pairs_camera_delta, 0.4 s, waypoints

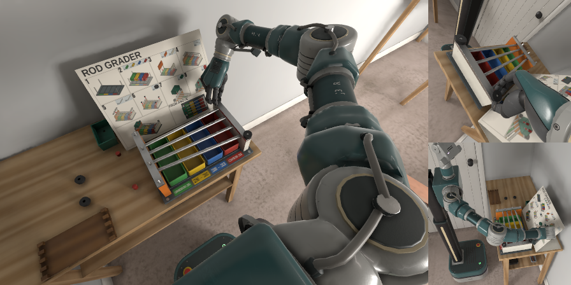R 11 -169 710, 0 51 86, -51 74 -44, 26, tips 16 28 124, 24 70 126, 5 69 125, -10 42 56, -22 41 51. Base. Head -32 59. Camera 628, 0 -52 -86

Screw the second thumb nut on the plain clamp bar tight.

position x=+0 y=+1 z=-1 rotation rx=+0.0 ry=-26.0 rz=-43.9 grip=+7 thumb thumb_x=-1 thumb_y=-5 thumb_z=+0 index index_x=-1 index_y=+3 index_z=-1 middle middle_x=+1 middle_y=+2 middle_z=+0 ring ring_x=+0 ring_y=-1 ring_z=+8 little little_x=+1 little_y=-2 little_z=+6
